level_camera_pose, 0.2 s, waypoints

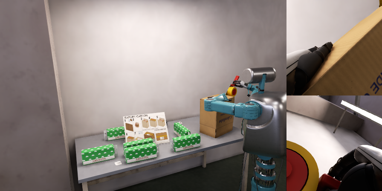R 997 371 2130, -65 6 76, -55 -72 -41, 17, tips 17 27 124, 23 58 125, 6 60 125. L 686 534 1871, 0 88 47, 22 46 -86, 29, tips 56 -104 74, 27 -143 96, 4 -154 102. Base. Camera 1607, -1 21 98, 100 5 0
R749593782435506576445428459017t500500500i500500500m500500500 L671634718500588547522546414029t500500500i500500500m500500500 B500500500

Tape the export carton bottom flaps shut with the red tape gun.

R743583778437508578430450449001t510531488i498490496m500486493 L671636717501589545522544413014m500512512
